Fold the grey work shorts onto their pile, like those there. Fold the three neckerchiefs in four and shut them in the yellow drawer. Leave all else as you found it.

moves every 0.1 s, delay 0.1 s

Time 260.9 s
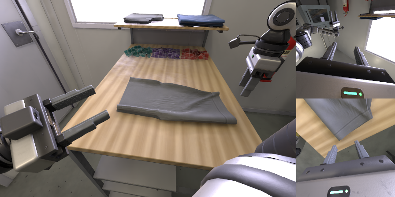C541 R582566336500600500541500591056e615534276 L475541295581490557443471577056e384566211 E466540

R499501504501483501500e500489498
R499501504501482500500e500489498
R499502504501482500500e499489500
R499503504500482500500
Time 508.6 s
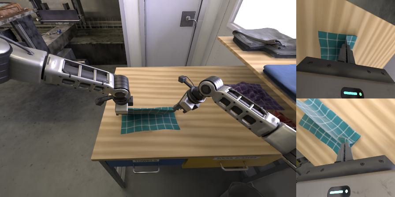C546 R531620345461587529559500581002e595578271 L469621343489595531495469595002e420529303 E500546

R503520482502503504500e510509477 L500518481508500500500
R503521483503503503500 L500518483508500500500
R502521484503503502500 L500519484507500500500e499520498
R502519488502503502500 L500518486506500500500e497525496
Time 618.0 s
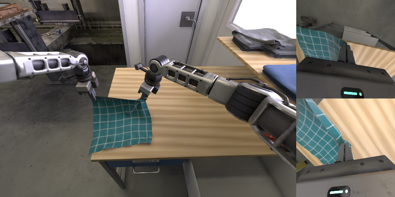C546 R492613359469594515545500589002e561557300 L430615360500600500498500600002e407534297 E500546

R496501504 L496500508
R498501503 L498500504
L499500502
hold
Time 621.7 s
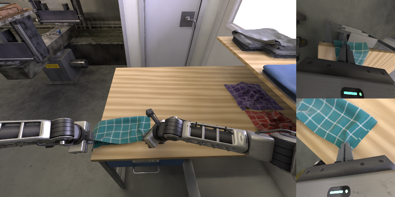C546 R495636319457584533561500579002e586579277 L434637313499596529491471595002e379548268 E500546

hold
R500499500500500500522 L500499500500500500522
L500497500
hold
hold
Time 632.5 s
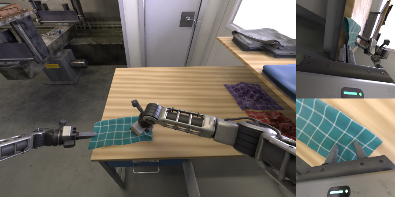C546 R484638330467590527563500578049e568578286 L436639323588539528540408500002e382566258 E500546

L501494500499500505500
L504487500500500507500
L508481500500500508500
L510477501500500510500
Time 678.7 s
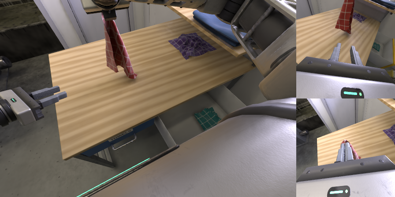C558 R465544363474555580595500531002e549528332 L425586312554540574581500441030e373541207 E474557

R486463496502497500500 L499499501502499498500
R486465496502498500500 L498498502502499499500
R488467497502498501500 L498498502502499499500
R490471497502498501500 L498498501
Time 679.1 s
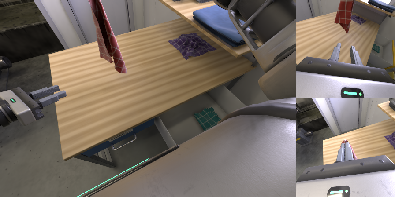C558 R458529361471552580594499535002e543520331 L425586313554537576581500442030e374544206 E474557

R493478498 L499499501501500499500
R495485499501499501500 L499499501501500499500
R497492499
hold
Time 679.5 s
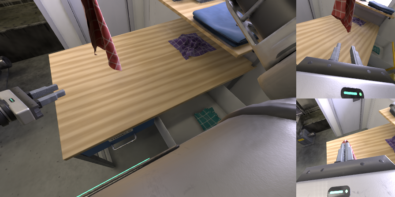C558 R455519361468550580593500537002e539515330 L424585313554535577582500442030e374545205 E474557

hold
hold
hold
L500499500
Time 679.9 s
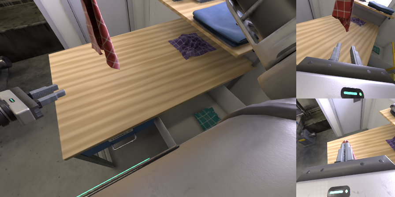C558 R455518360468550580593500537002e539515330 L424585313554534577582500442030e374545205 E474557

E503498
E522488
E551472
E579456
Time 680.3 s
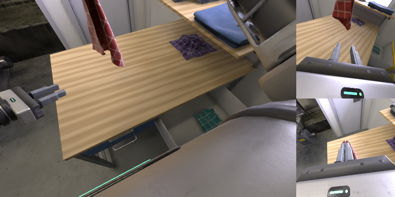C557 R457519361469550581594500535002e541515329 L426585315556534576581500441030e374545207 E475557

E591449
E581455
E552471
hold
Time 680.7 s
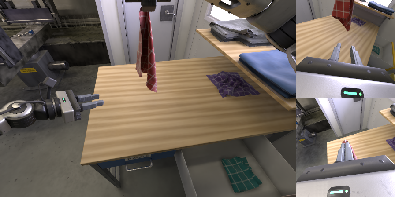C546 R503523365498550587600500502002e571519307 L458589331578534553556500417030e373549247 E495546

hold
hold
hold
hold
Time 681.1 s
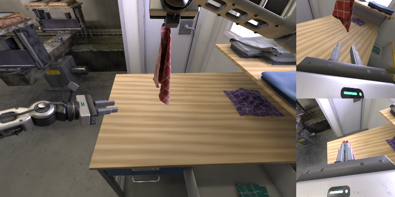C544 R515524363506550586600500493002e578520299 L467590334582534546549500413030e375550258 E500543

hold
hold
hold
hold
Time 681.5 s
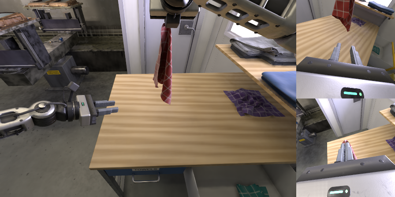C544 R515524363506550586600500493002e578520299 L467590334582534546549500413030e375550258 E500543

hold
hold
hold
hold
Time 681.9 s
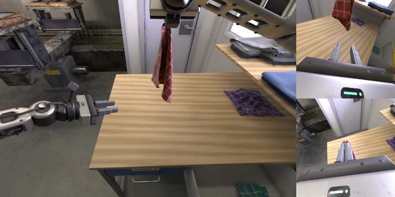C544 R515524363506550586600500493002e578520299 L467590334582534546549500413030e375550258 E500543

hold
hold
hold
hold
hold
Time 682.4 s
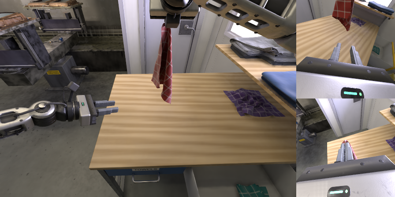C544 R515524363506550586600500493002e578520299 L467590334582534546549500413030e375550258 E500543

hold
hold
hold
hold
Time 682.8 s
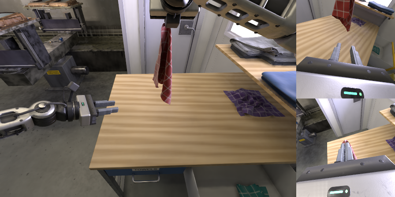C544 R515524363506550586600500493002e578520299 L467590334582534546549500413030e375550258 E500543

hold
hold
hold
hold
hold
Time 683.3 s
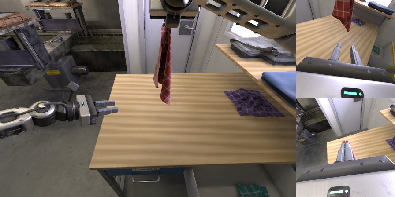C544 R515524363506550586600500493002e578520299 L467590334582534546549500413030e375550258 E500543

hold
hold
hold
hold
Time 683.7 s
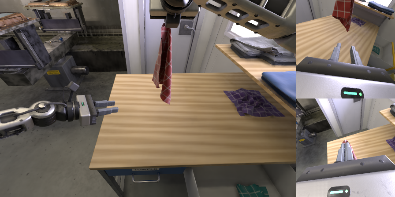C544 R515524363506550586600500493002e578520299 L467590334582534546549500413030e375550258 E500543

hold
hold
hold
hold
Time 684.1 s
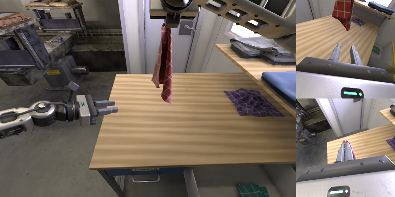C544 R515524363506550586600500493002e578520299 L467590334582534546549500413030e375550258 E500543

hold
L501500500
L504499498500497500500
L509497496500494500500
L513496495500492499500
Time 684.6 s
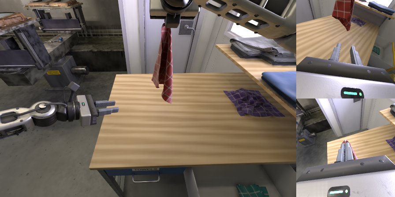C544 R515524363506550586600500493002e578520299 L468590334581534547550500413030e375550258 E500543

L516494495501491498500
L517493495501490498497e507474523
L520492496501486499500e512476529
L523493496501483500500e519484535
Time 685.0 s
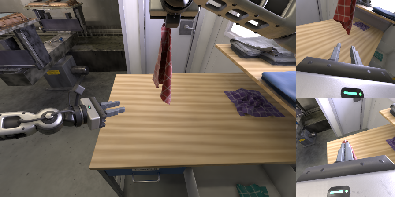C544 R515524363506550586600500493002e578520299 L474588332575532557561499421028e377540265 E500543

L524493498501481500500
L524494500501481500500
L523494501501481499500
L522494502501481499500
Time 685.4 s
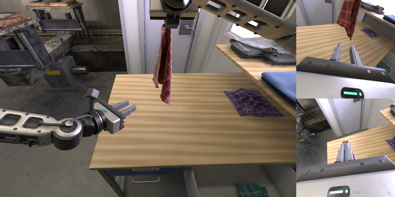C544 R515524363506550586600500493002e578520299 L484585330558531575579500439027e387538281 E500543

L522495504501481499500
L521496507501481500497
L521496510501481500500
L520496513501481500500e553512521
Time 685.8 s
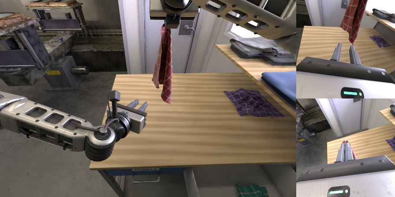C544 R515524363506550586600500493002e578520299 L494583332536529589593500462024e407545295 E500543

L519496516502481500500e552511516
L519496519502481500500
L519497521501482500500
L518498523501482500500
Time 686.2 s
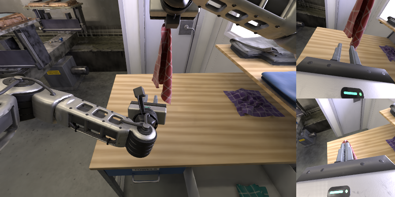C544 R515524363506550586600500493002e578520299 L503581338510528596599501489024e429550302 E500543

L516499522501484499500
L513499520501487499500
L509499516501490500500
L506499511500493500500
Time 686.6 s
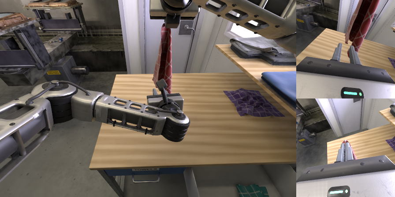C544 R515524363506550586600500493002e578520299 L510581347487526596599500513024e446553302 E500543

hold
L501500501
R500500500
hold
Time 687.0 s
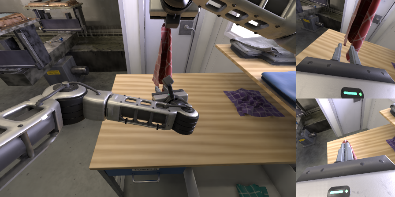C544 R515524363506550586600500493002e578520299 L512580350481527595598500519024e451553302 E500543

L499501503
L497503512
L496505521
L496506524
L496506524
